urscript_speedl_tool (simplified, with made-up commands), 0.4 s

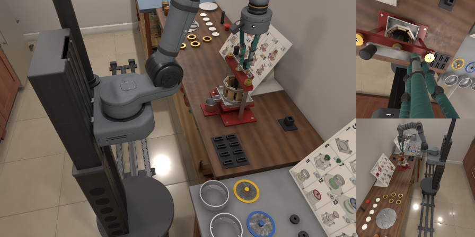R 257 564 843, 1 100 0, 95 -1 -31, 21. Base. Camera 1648, -1 72 69, 100 1 0

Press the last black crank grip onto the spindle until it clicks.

speedl(in_tool([-0.001, 0.000, 0.021, 0.00, 0.00, 0.00]), a=5)
rq_move(255)
set_base([0.000, 0.000, 0.000])
